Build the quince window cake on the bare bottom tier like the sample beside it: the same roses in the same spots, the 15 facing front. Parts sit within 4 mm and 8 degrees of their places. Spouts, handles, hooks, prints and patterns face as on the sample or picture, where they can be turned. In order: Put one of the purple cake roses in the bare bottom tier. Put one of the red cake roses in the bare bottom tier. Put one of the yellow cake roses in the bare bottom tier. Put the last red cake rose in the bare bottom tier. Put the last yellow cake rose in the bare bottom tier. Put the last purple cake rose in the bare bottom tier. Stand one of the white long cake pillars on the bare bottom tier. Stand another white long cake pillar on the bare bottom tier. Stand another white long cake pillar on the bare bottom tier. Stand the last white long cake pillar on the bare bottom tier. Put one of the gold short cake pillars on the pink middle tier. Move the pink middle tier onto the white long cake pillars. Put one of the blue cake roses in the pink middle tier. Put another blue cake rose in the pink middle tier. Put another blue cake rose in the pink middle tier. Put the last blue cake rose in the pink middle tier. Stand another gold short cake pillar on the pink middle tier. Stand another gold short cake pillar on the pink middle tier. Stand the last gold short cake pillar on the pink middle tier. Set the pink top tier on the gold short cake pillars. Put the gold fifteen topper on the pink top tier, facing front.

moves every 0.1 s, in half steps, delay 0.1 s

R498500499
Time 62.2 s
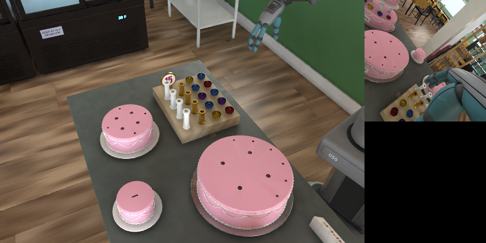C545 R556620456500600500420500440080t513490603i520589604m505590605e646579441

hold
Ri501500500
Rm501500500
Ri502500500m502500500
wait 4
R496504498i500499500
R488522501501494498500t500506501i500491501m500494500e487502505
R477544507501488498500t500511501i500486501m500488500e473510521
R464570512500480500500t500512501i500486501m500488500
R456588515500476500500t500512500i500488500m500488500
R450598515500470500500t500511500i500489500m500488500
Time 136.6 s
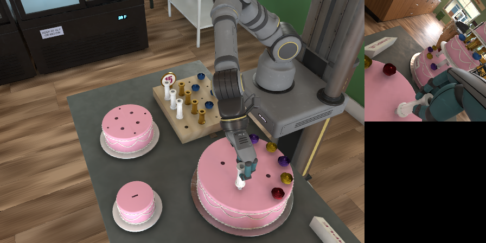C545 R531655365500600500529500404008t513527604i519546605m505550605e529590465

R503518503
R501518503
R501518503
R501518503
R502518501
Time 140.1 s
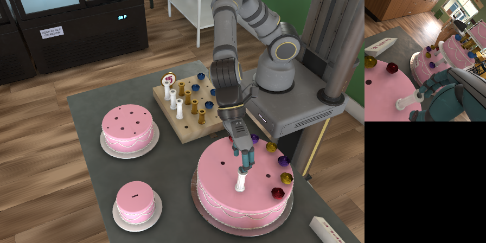C545 R527650374500600500524500403032t512517604i520562605m506562605e531586477

R444508617500516500500
R444514617501518498500
R444516617501520498500
R442518616503520499500
R442518616502520501500
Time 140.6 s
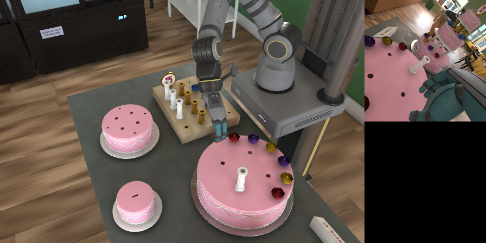C545 R515653401501600499511499401032t512517604i520562605m506562605e537586499

R442518616502520501500
R444520617500518500500
R444522615501518498500
R444524615503518499500
R444526611502516501500
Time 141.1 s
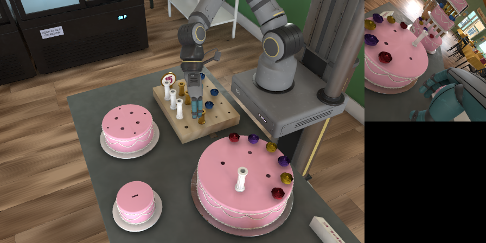C545 R502658428501600499496499400032t512517604i520562605m506562605e546591516

R447530605502514501500
R457532588500512500500
R469530565
R482520536502504501500
R492510514502502501500
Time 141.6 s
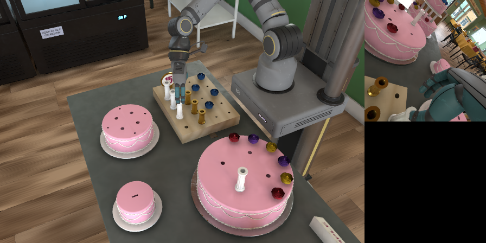C545 R492664448500600499486499401032t512517604i520562605m506562605e550596524

hold
hold
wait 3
R499500497
hold
hold
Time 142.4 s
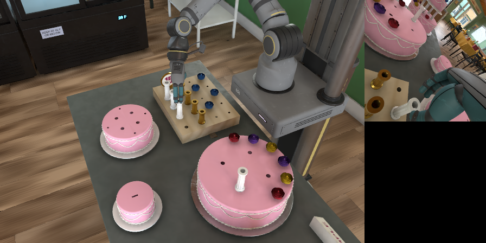C545 R492665449500600500486500401032t512517604i520562605m506562605e550596524

hold
R500518500
R500538500t500503500i500498500m500498500
R500548500t500505500i500495500m500496500
R500544500
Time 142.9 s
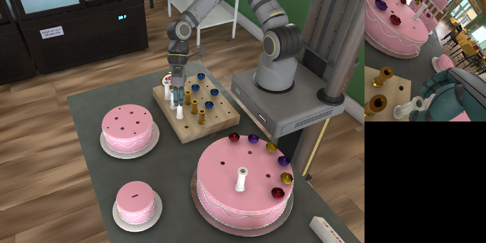C545 R492670449500600500486500401029t512519604i520560605m506561605e548597524

R500528500t500504500i500495500m500496500
Rt500504500i500495500m500496500
Ri500495500m500496500
Rt500503500i500495500m500496500
R498500499t500503500i500495500m500496500
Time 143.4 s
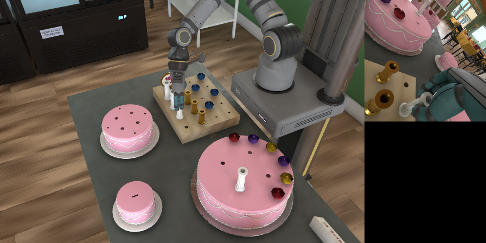C545 R492674449500600500486500401016t513524604i520552605m506555605e547598524

Rt500504500i500495500m500496500
Rt500504500i500495500m500496500
Rt500499500i500494500m500501500
Rt500504499i500498499m499499499
R500498500t501510497i499497498m499496498
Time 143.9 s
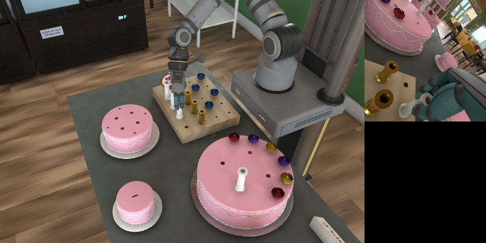C545 R492674449500600500486500401012t513525605i520547606m506553605e547598524

R500486500t501512497
R500468500t501510497
R498448499i499496499m500495499
R501434498
R511434485500498500500i499495498
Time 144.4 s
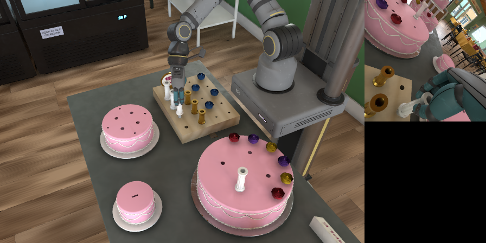C545 R492666449500600500486500401010t513528604i520548605m505552605e550596523

R525440469501494498500
R542444444501490498500t501509497m500494497
R554446428500486500500t501510497
R566450415500484500500
R570456411498482499500t501511497
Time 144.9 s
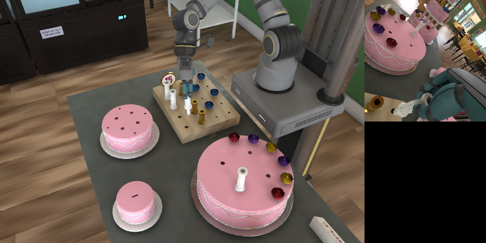C545 R502653436500600500494500400009t513527604i520547605m505552605e552589519

R571460409498482499500t501512496i499495498
R574466408498480499500t501513496i499494498m500494497
R574470408500480500500
R574474406500478500500e474482449
R574478406498478499500e471482443
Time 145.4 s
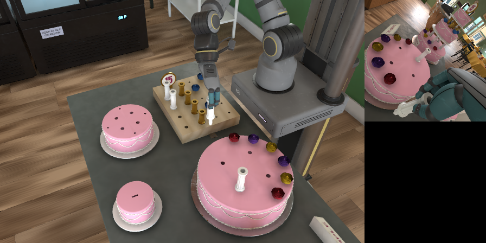C545 R519645415500600501509501400009t513528604i520547605m506552605e548584509

R575484404498478499500e471482437
R575488404498480499500e477480429
R575492404498480499500
R575498404498482499500
R574504406500482500500
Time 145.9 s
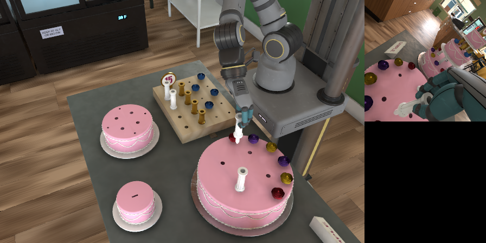C545 R536643392500600500526500403009t513528604i521547605m506552605e543579492

R574512408500484500500
R569516414498484499500
R557522431498488499500
R540526450498492499500
R521520472
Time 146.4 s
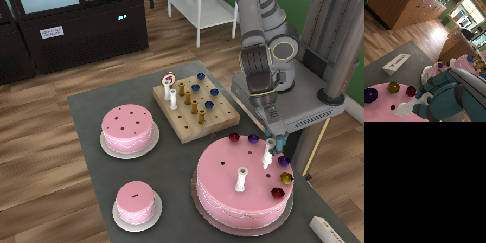C545 R550647374500600501536500407009t513528604i521547605m506552605e541579473

hold
hold
hold
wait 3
R497498503
hold
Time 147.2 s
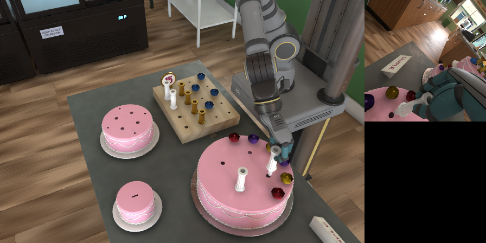C545 R551648373500600500536500407009t513528604i521547605m506552605e541579472

hold
hold
Rt501515495i498494498m499492497
R501502503t502517494i498492497m499491496
R500508504
R501512507499498502500m500490496
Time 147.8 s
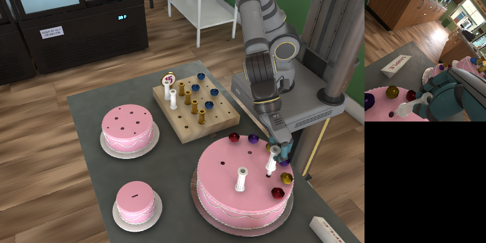C545 R551648373500600500536500407008t513528604i520547605m505552605e541579472

R499512506
R498512504
R499512502
R500512500
R499512502
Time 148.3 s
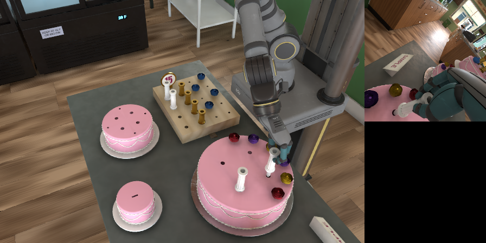C545 R552651374500600500537500407008t513529604i520546605m506552605e540579472

R499516502
R498518504
R500518504
R500518504
R499518502
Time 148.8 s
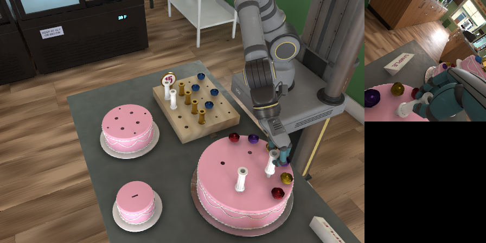C545 R552654374500600499537500407007t513529604i520546605m506552605e540580471

R499518502
R498520504
R498520504
R498520504
R499518502
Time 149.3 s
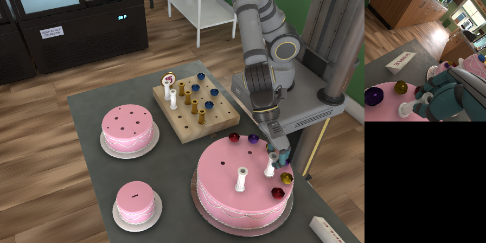C545 R552657374500600499537499407007t513529604i520546605m506552605e539581470

R499518502
R499518502
R499518502
R499520502
R498518504
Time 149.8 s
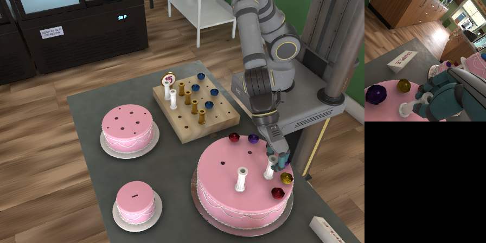C545 R552660374500600499537499407007t513529604i520546605m506552604e538581469

R497498501
Rt501517494i498495498m499490496
hold
hold
hold
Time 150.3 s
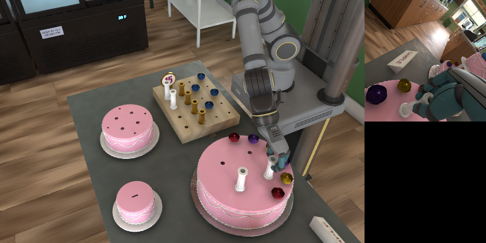C545 R552659374500600500537500407007t513529604i520546604m505552605e538581470

hold
Rt500509497i499497499m500494498
Rt500501500i500499500m500499500
Rt500499500i500501500m500501500
Rt500499500i500502500m500502500
Rt500498500i500502500m500502500
R497500501t500498500i500503500m500502500
Rt500495500i500509500m500505500
Ri500511500m500504500
Ri500507500m500502500
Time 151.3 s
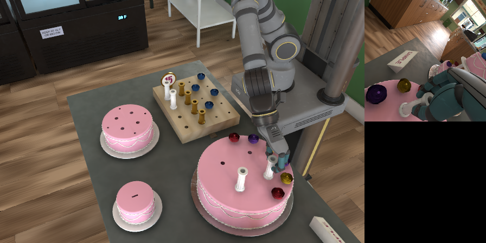C545 R552660374500600500537500407019t513523604i520553605m505557605e538581470

hold
R499494502t500495500i500504500m500503500
R499484502501500498500t500495500m501504500
R499472502
R500460500
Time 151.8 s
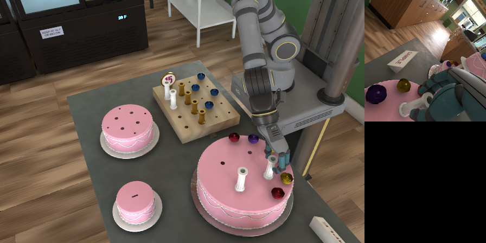C545 R552658375500600500537500407030t513518604i520561605m505561605e539581470

R492456508502502501500m500501500
R481462524502504501500
R464474546500506500500
R448486569500510500500
R434496585500512500500
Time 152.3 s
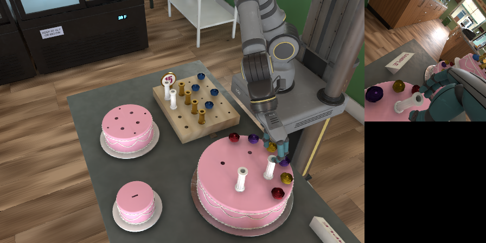C545 R548650380500600500535500406032t513517604i520562605m506562605e541579479

R427502595501514498500
R426506598501516498500
R424508598500518500500
R424510598502518501500
R424512598502518501500
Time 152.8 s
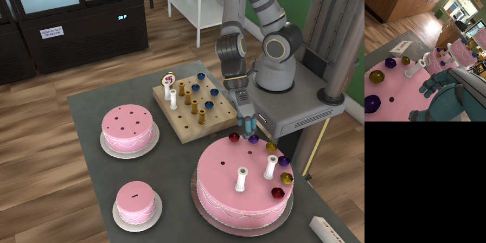C545 R532651401500600500523500403032t513517604i520562605m506563605e544582500

R424512598502518501500
R426514598500520500500
R425514596500520500500
R425516596502520501500
R425516596503518499500
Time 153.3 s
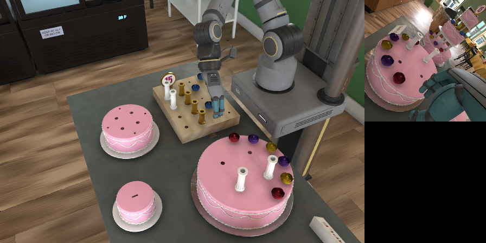C545 R515654424500600500508500400032t513517604i520562605m506563605e550587515

R427516596503518499500
R427518596500518500500
R425520596500518500500
R426522594502516501500e504530530
R429524591502514501500
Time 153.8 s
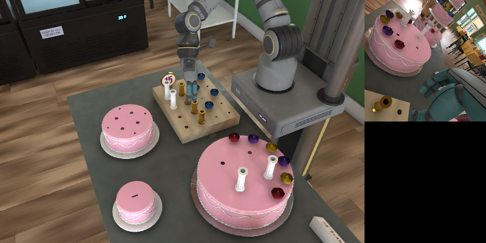C545 R498658446501600500493500400032t513517604i520562605m506563605e553593523

R437524582502512501500
R450526563502510501500
R466524542
R482514521
R494506508500502500500
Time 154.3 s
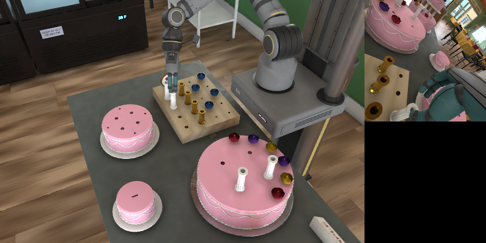C545 R487664461500600500486500401032t513517604i520562605m506563605e552598527

hold
hold
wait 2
R499498497
R500498496
hold
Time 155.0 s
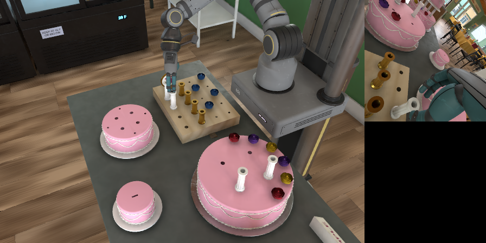C545 R486664462500600500485500401032t513517604i520562605m506563605e552598527

R501500498
hold
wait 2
R498522499
R496542498500498500500t500503500i500498500m500497500
R497554497t500505500i500496500m500495500
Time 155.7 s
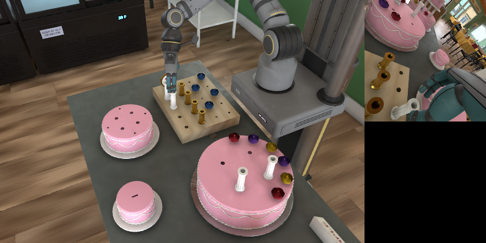C545 R486666462500600500485500401032t513517604i520562605m506562605e551599527

R499548497
R500532500t500504500i500496500m500495500
Rt500504500i500496500m500495500
Rt500504500m500495500
Rt500504500i500496500m500495500
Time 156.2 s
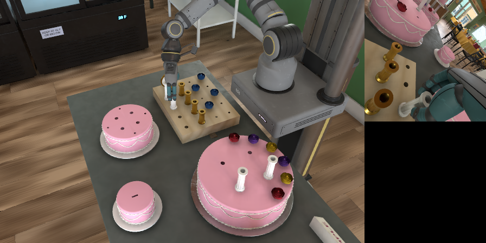C545 R486674461500600500486500401019t513523604i520556605m506555605e549602527

Rt500504500i500496500m500495500
Rt500504500i500496500m500495500
Rt500499500i500496501m500501500
Ri500496500m500501499
Ri500495500
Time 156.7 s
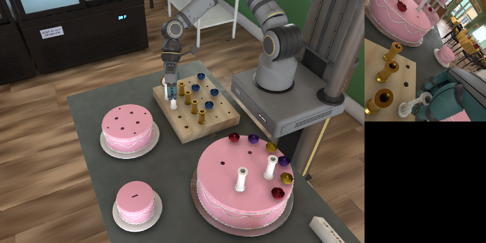C545 R486674461500600500486500401014t513525605i520551606m506552606e549601527

R500498500t500503499i500498499m500499499
R500486500t500508498i499498499m500497499
R498468499t500509498i499498499m500496499
R498448499
R500434496t501508498i499496499m499495499
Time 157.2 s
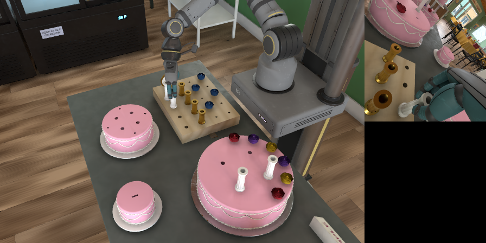C545 R486671461500600500486500401011t513526604i520549605m506552605e550600527

R508438482t501509497m499495498
R517448462500498500500
R531458435500496500500m500495498
R540464415498494499500i500495498
R546468400498494499500
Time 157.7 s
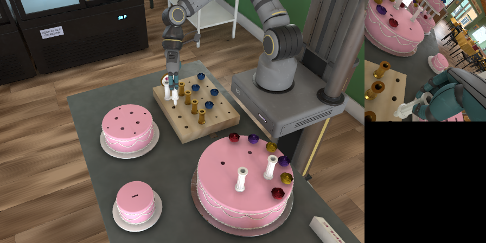C545 R490658453500600501487500401010t513527604i520548605m505551605e552593523

R549472395498494499500
R549474395500492500500
R549476395500492500500
R549478395500492500500
R550480393498492499500
